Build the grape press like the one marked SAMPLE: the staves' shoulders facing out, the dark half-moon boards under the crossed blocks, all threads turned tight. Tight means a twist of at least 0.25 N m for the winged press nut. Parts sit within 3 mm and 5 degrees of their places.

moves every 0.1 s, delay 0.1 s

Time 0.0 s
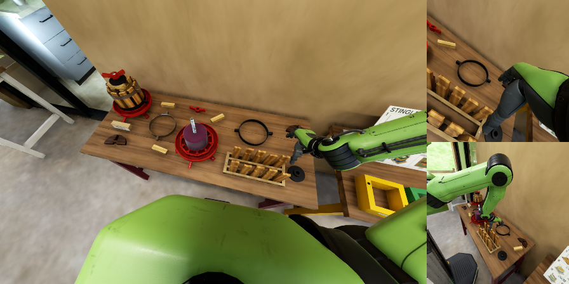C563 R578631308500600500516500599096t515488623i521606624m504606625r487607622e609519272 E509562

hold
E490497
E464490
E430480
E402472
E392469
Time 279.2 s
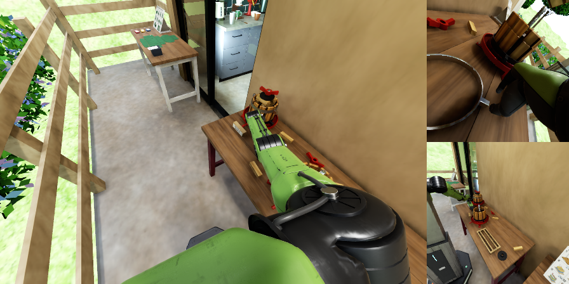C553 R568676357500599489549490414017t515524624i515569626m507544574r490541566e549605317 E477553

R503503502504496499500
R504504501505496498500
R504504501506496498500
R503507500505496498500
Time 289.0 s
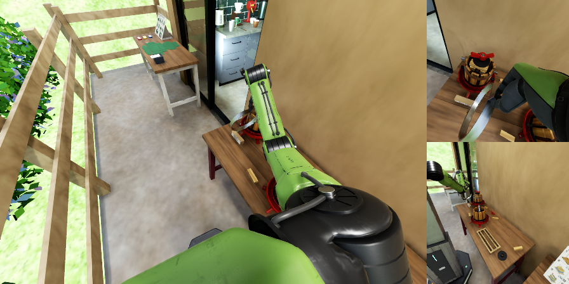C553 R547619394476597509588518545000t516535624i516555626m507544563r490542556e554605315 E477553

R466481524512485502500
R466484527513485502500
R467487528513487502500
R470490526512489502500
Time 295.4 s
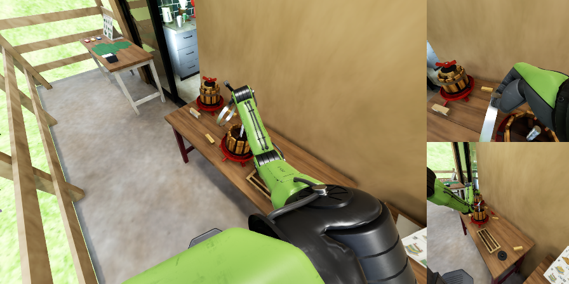C553 R528626409460581543572499570000t516535624i516556626m507545562r490543556e552617304 E477553

R510499485504502501500
R511499483503503501500
R513499481502503501500
R516500476501504500500
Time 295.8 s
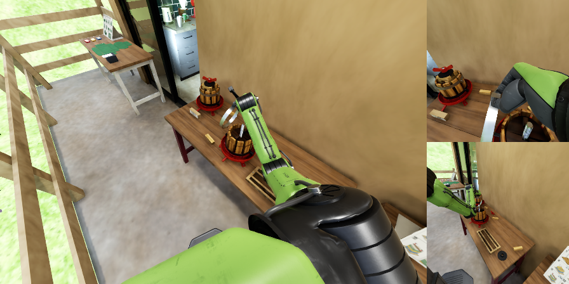C553 R532626403461578548574496567000t516536624i516556626m507545562r490543556e560620298 E477553

R520503472501504499500
R521505472501504499500
R521507474500503498500
R517507479499502498500t506527488
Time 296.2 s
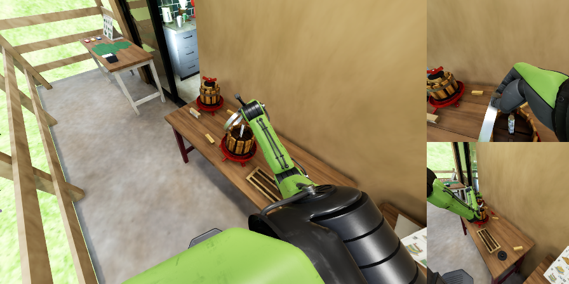C553 R541628393465578552578494562000t516536624i516556626m507545562r490543556e571621290 E477553

R512507484499501498500
R506504491
hold
Rt502528488
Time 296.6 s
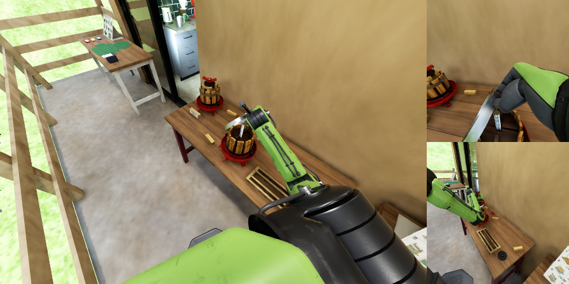C553 R545631388467579552579493561000t519535624i516556626m507545562r490543556e576620286 E477553

R499498499
hold
R500499498500499500500
R502501498502498500500
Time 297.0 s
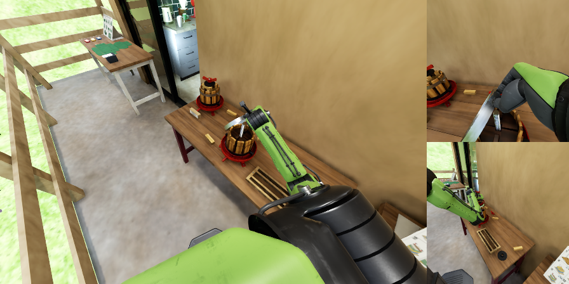C553 R545631388467579552579493561000t519535624i516556626m507545562r490543556e576620286 E477553

R504504498504496500500
R506506497505495500500t501527488
R506506496505495500500
R505506495505494500500
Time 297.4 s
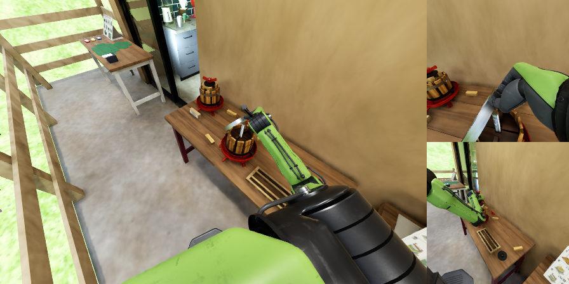C553 R547633387465576555576489564000t518536624i516556626m507545562r490543556e581619282 E477553

R504506494505494501500
R505508492504494501500
R507509490503495501500
R509512488501496501500
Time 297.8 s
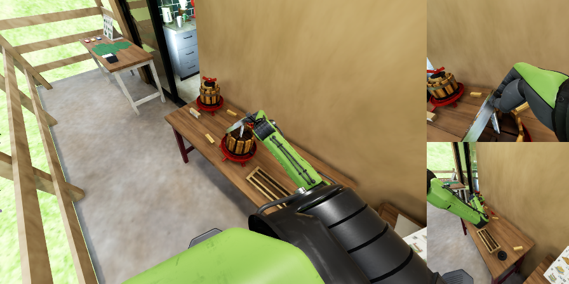C553 R549636385460572557570485569000t518536624i516556626m507545562r490543556e589616276 E477553

R510513487500497501500t500527488i506470485
R511515486498498500500
R512516487497499499500
R511517487496500497500
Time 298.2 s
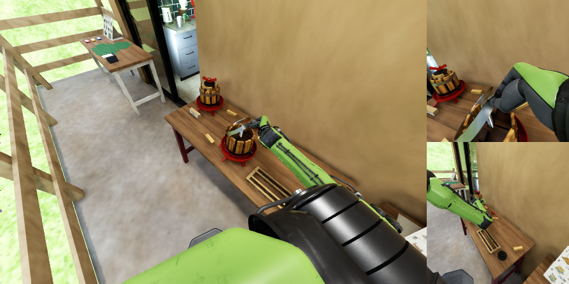C553 R553642380457572555568486572000t518536624i516556626m507545562r490543556e595612272 E477553

R510517488495500496500
R509518488495500496500
R509519489495500496500
R507519490495500496500
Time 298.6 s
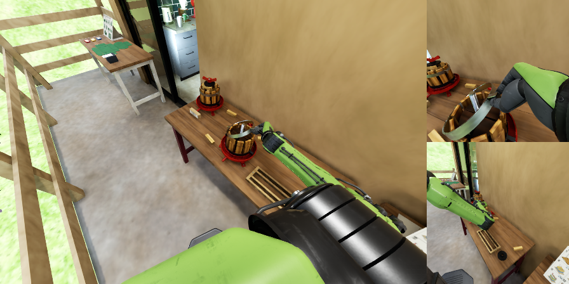C553 R557649376461577550567487573000t518536624i516556626m507545562r490543556e597611269 E477553

R506519490495499496500
R505519491495499496500t499527489
R504516493496500497500
R502509496
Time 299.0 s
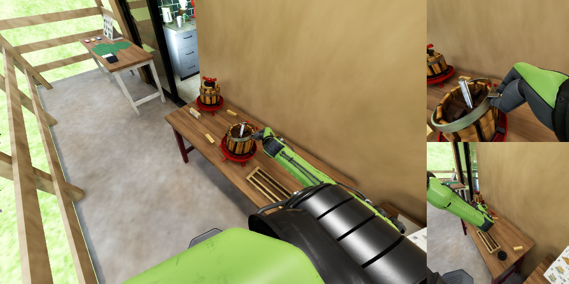C553 R560657372465582545566487574000t518535624i516556626m507545562r490543556e596613267 E477553

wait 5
R500500499
hold
Rt498528488
hold
hold
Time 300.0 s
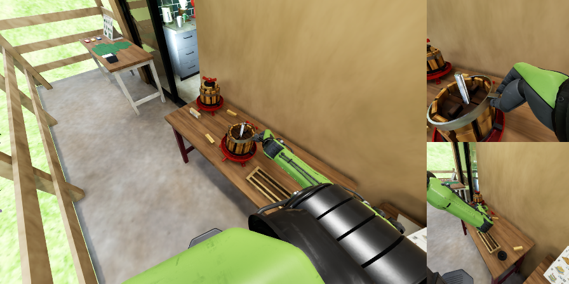C553 R561658372465583545566488574000t517535624i516556626m507545562r490543556e596613267 E477553

R499506498499499500500
R499512498
R500516498498500500500
R501515497497500499500
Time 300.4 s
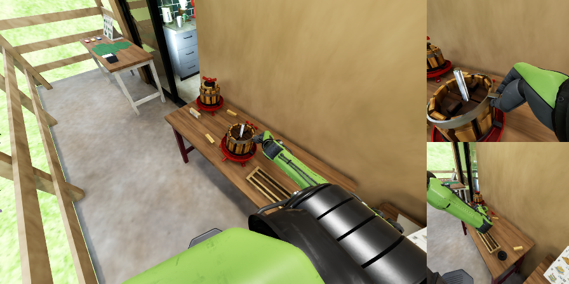C553 R561663371465583543566489574000t517535624i516556626m507545562r490543556e594615266 E477553

R501515497497500498500
R501515497497499498500
R500515499497499498500
R499513499497499498500
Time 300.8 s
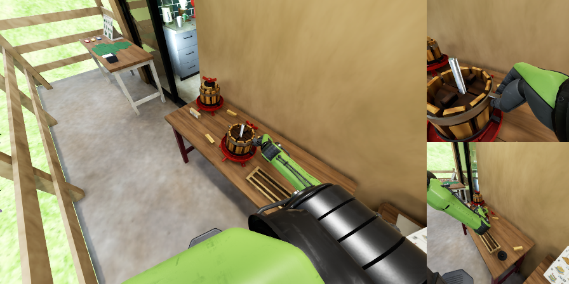C553 R562669371467586540566490575000t516535624i516556626m507545562r490543556e591618265 E477553

R498508499
R499503499499500499500
hold
hold
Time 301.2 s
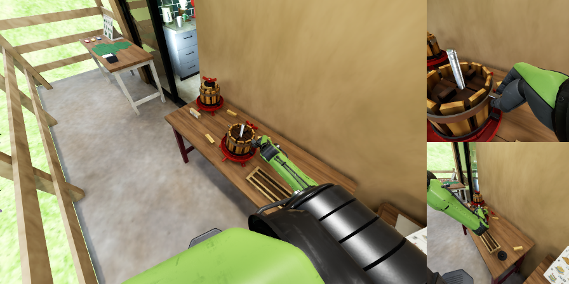C553 R561671371468587538566491575000t516535624i516556626m507545562r490543556e589620266 E477553

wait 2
Rt499514495i503484494
Rt499500500i500499500
Rt500498500i500501500
Rt500497500i499502500
Rt500497499i500503499
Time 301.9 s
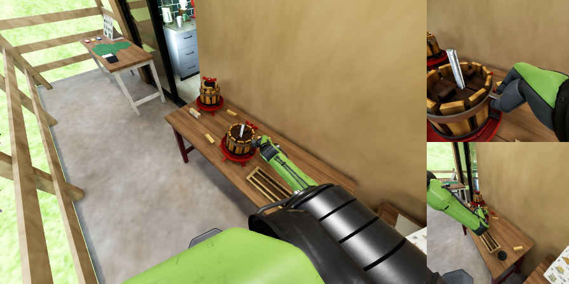C553 R561671371468587538565491575004t516532625i516558626m507545562r490543556e589620266 E477553

Rt499493500i499509499m500500502r500499502
Rt499493500i499511499m500497504r500499505
Rt499496500i499508500m500499505r500499506
Ri500503500m499499508r500499505
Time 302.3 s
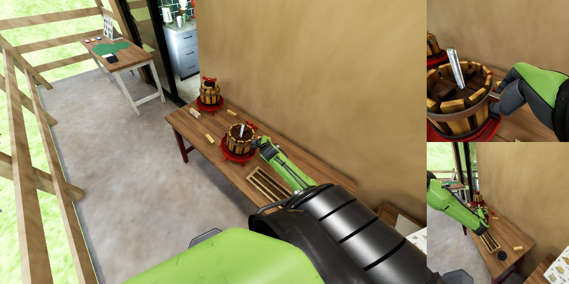C553 R561671371468587538565491575015t515526624i515568625m507543566r490542560e589620266 E477553

Rr500499505
Ri500499500r500498504
Rm500500502r500499503
Rm500500502
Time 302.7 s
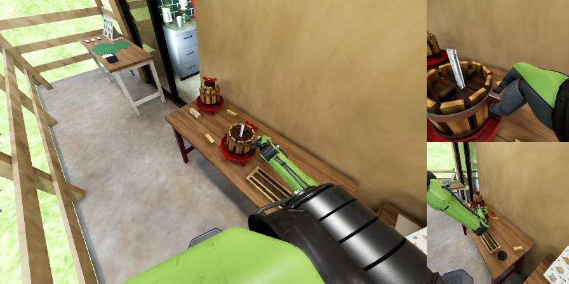C553 R561671371468587538565491575014t515526624i515568626m506543573r490540565e589620266 E477553

Rm500500502r500500501
hold
hold
hold
R500500501
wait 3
R500491500t500491500i500508500
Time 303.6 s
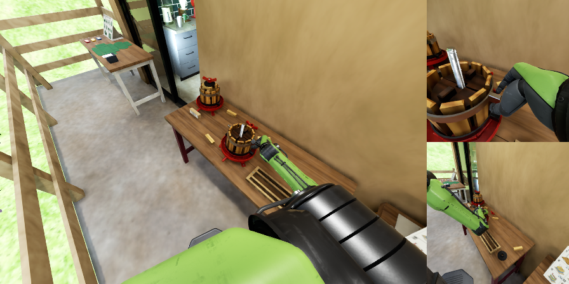C553 R561671371468587538565491575014t515526624i515568626m506543574r490540566e589620266 E477553

R500482499501501500500t500483500i500517500
R499477500502501500500t500476500i500524500
R499478501502502501500t500473500i500526499
R497481504503503504500t500479499i500519499
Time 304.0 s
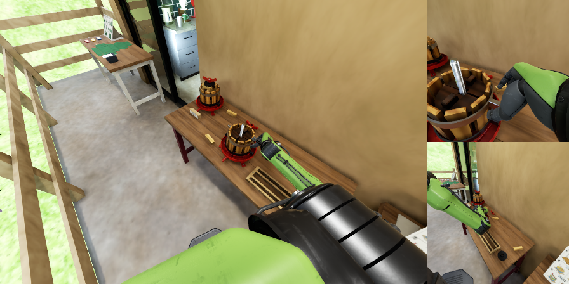C553 R561663371469586541567489574050t515502625i515592626m506543574r490540566e593617267 E477553

R495485506504505507500t500485498i500514498
R494488507504506510500
R494489507504506510500
R495490506503505508500
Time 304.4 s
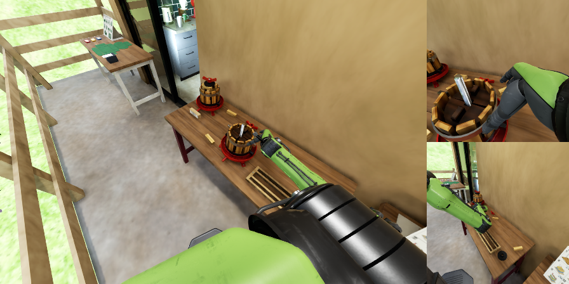C553 R559658374462579548573494568071t515488623i515605624m506543574r490540566e593616268 E477553

R496492505502504506500
hold
hold
hold
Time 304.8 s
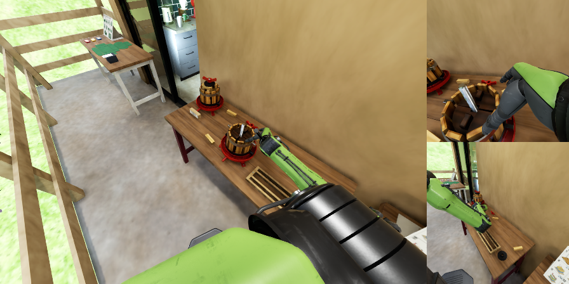C553 R558655375460576551576496565071t515488623i515605624m506543574r490540566e593616268 E477553

R500497498500498497500
R500493496499497493500
R501489494498496489500
R501487493497495486500
R501485491496494485500
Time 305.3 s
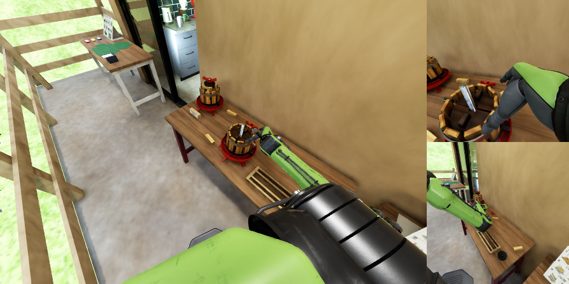C553 R558652373466581548572490569071t515488623i515605624m506543574r490540566e595614269 E477553

R501484490496493484500
R501484489496493483500
R501485488495493483500
R501484488495493484500
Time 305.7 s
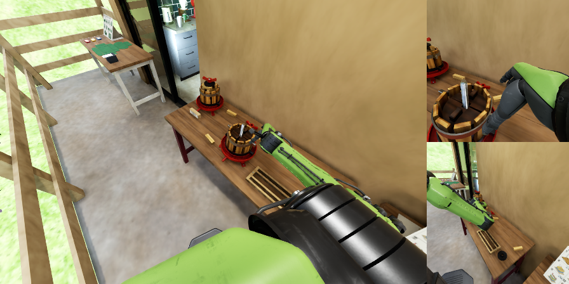C553 R560646369482590540561478576071t515488623i515605624m506543574r490540566e597611270 E477553

R501484487495493484500
R502485487496493485500
R502487488496494487500
R502490490496496490500
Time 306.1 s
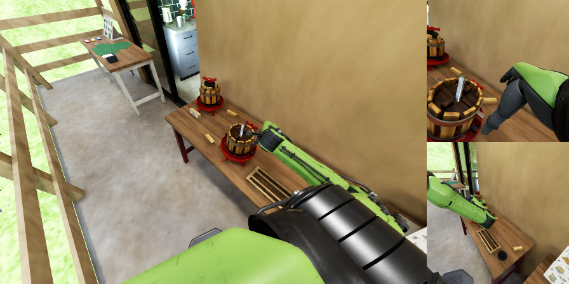C553 R561640363499594533548471583071t515488623i515605624m506543574r490540566e600607271 E477553

R501493493497497493500
R500496496498498496500
hold
hold
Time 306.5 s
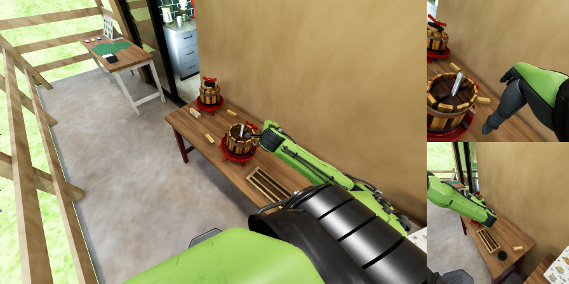C553 R562638361507595530542470586071t515488623i515605624m506543574r490540566e601606272 E477553

hold
B501500504
B504500516
B509500534
R498501502 B513501552
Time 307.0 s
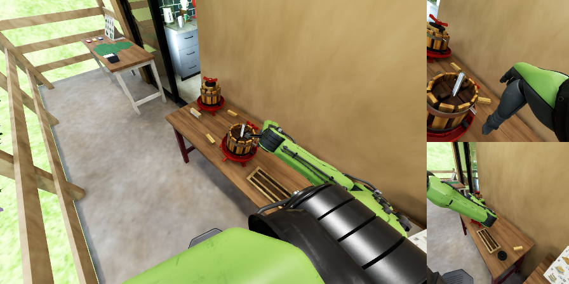C553 R562638361506595531542470585071t515488623i515605624m506543574r490540566e599606274 E477553

R497501504 B516501565
R497500503 B517501571
B517501571
B516501566
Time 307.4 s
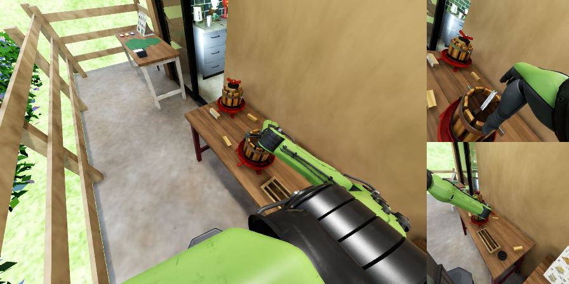C553 R561638361506595530542470586071t515488623i515605624m506543574r490540566e599607274 E477553

B514501556
B510501540
B506500522
R502500498
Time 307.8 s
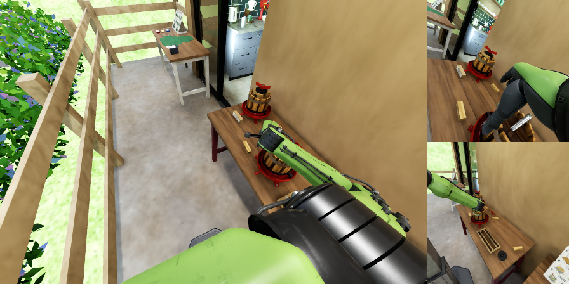C553 R562638361507595530542470586071t515488623i515605624m506543574r490540566e600607272 E477553

hold
hold
hold
R499500501500500500500
